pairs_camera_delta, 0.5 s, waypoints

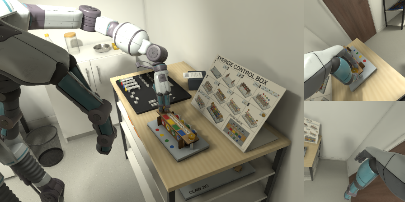R -131 41 314, 7 84 54, 99 2 -16, 119, tips 21 -14 152, 30 130 154, 6 130 155. L 50 26 1111, 8 84 54, -25 -51 82, 15, tips 23 -40 152, 34 -75 154, 9 -75 154. Base. Camera 729, -7 -84 -54

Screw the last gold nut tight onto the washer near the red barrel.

R: position x=+0 y=-1 z=-1 rotation rx=+0.0 ry=+0.0 rz=+0.0 | L: position x=+2 y=+0 z=+0 rotation rx=+4.5 ry=+46.7 rz=+30.6 grip=-15 thumb thumb_x=-2 thumb_y=-18 thumb_z=-6 index index_x=-2 index_y=+11 index_z=-4 middle middle_x=+0 middle_y=+10 middle_z=-4 | base forward=+0 left=+0 turn_left=+0.0
